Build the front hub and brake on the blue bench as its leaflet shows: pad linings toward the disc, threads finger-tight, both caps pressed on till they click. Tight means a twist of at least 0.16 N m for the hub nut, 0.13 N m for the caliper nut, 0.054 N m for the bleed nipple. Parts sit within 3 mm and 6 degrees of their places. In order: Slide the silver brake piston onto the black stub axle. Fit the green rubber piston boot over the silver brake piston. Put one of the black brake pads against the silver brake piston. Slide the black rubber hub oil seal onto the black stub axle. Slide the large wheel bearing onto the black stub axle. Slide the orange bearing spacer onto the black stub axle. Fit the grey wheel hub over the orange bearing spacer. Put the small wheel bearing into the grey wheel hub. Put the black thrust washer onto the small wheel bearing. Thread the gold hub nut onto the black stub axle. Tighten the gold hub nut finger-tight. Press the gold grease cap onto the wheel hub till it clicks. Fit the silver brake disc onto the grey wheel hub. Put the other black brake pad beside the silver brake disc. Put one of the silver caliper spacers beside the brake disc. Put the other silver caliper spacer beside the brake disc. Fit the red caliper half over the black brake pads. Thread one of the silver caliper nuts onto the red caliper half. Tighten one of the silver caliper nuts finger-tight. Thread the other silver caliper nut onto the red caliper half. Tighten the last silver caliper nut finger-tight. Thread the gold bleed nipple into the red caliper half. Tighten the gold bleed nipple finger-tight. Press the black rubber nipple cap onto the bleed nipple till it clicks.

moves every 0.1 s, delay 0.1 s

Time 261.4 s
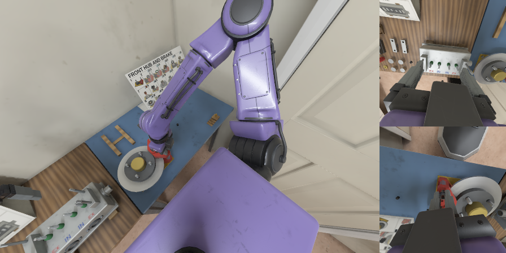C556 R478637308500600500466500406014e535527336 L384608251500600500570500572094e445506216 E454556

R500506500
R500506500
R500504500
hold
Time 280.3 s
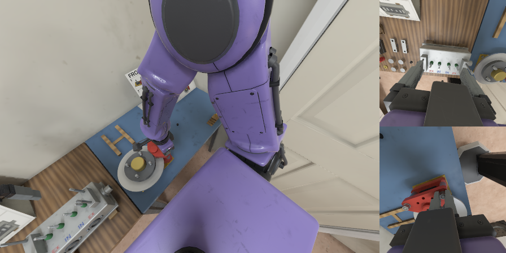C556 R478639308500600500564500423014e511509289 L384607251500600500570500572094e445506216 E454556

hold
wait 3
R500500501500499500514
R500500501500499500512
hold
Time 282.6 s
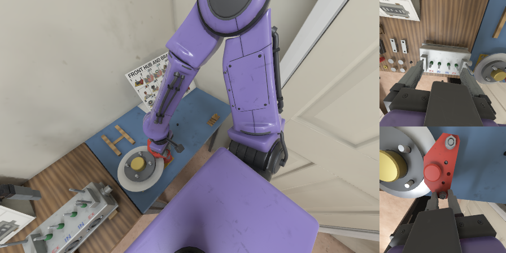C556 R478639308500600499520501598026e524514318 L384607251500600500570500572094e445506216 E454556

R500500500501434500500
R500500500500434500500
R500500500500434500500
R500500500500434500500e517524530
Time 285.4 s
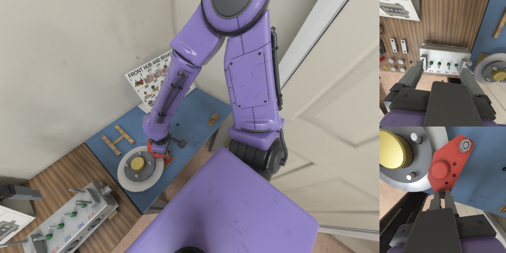C556 R478639307500600499535501594014e521513314 L384607251500600500570500572094e445506216 E454556

R499500501501571500500
R499500501500561500500
R499500502500540500500
hold
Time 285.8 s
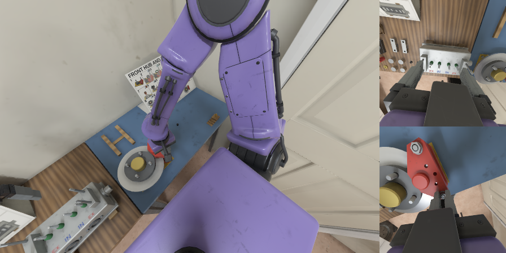C556 R478639307500600499588500548014e517510305 L384607251500600500570500572094e445506216 E454556

hold
hold
hold
R500500502501505500500
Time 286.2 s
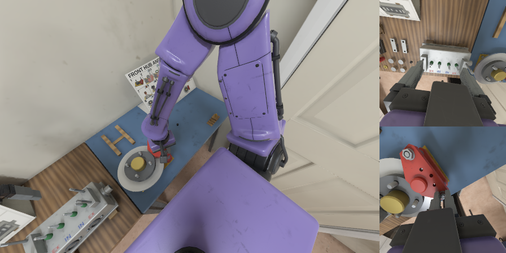C556 R478639308500600499590500543014e517510305 L384607251500600500570500572094e445506217 E454556

R500500502501512500500
R500500502501517500500
R500500502501519500500
R500500502501520500500
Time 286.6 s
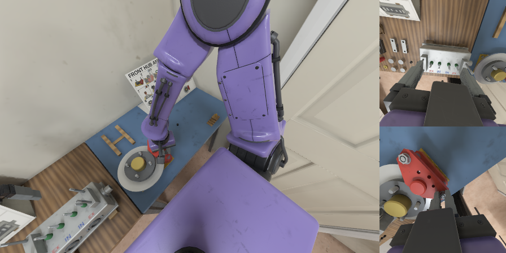C556 R478639308500600500596500527014e516510302 L384608251500600500570500572094e445506217 E454556

R500500502500520500500
R500500502500520500500
R500500502500519500500
R500500502501516500500
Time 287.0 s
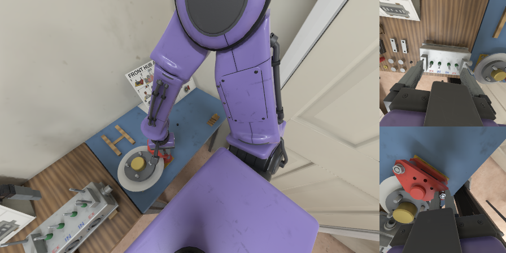C556 R478639307500600500600500504014e515509300 L384607251500600500570500572094e445506217 E454556

R500500502501512500500
R500500502501509500500
R500500502500507500500
R500500501500498500500
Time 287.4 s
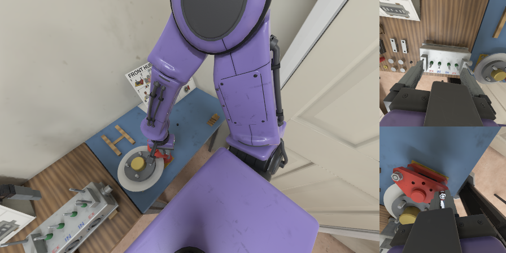C556 R478639308500600500600500492014e514509298 L384608251500600500570500572094e445506217 E454556

R500500501500495500500
hold
hold
hold
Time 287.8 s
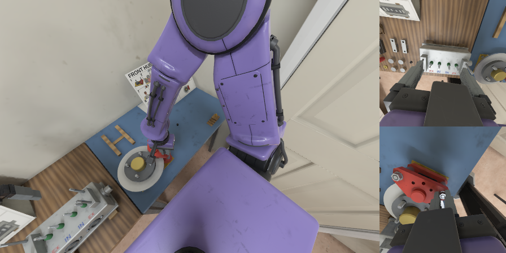C556 R478639307500600500600500494014e514509298 L384607251500600500570500572094e445506216 E454556

R500500500500502500500
R500500500500506500500
R500500500500506500500
hold
R500500500500502500500
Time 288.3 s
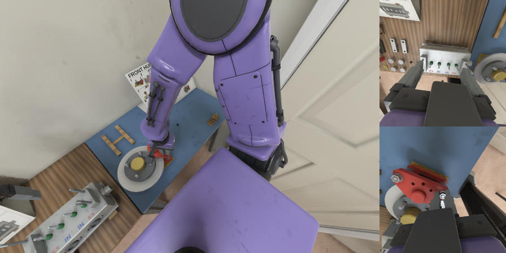C556 R478639307500600500599500490014e514509297 L384607251500600500570500572094e445506216 E454556

hold
hold
R500500500500501500514
R500500500500500500512
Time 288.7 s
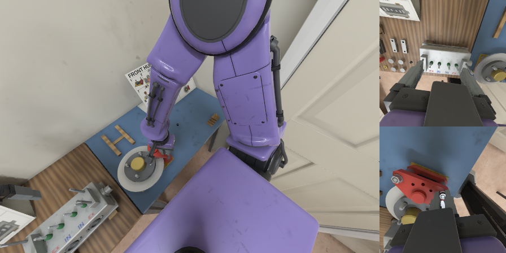C556 R478639307500600500599500489028e514509297 L384607251500600500570500572094e445506216 E454556

R500498500500500500500
R500490500
R502480502
R510477511500498500500
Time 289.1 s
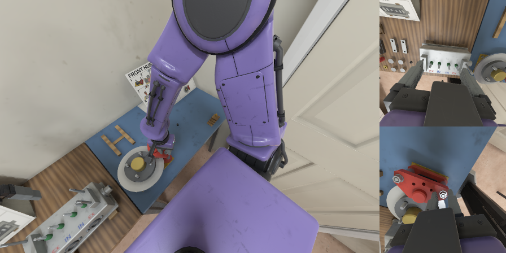C556 R478637307500600500599500489026e517508296 L384608251500600500570500572094e445506216 E454556

R520479523500495500500
R531488537500492500500
R538496547500491500500
R543502552500491499500
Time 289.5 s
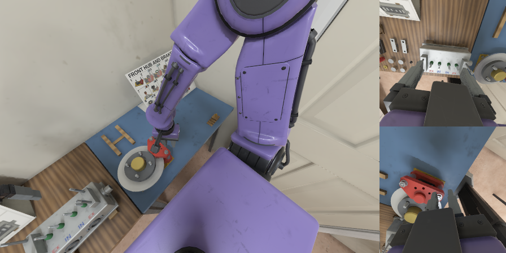C556 R486631318499600500600501496026e528505301 L384608251500600500570500572094e445506216 E454556

R546505553500491499500e533505531
R548506551501490499500e534506529
R549507550501490499503
R551507549501490499500
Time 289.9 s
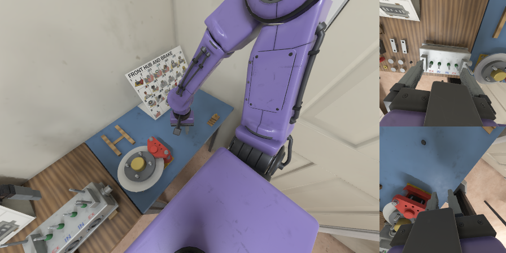C556 R501633334499600499600501506029e540507311 L384608251500600500570500572094e445506216 E454556

R552507548501490499495
R552507548501490499500
R552507547501490499500
R553507548501490499500e531513514
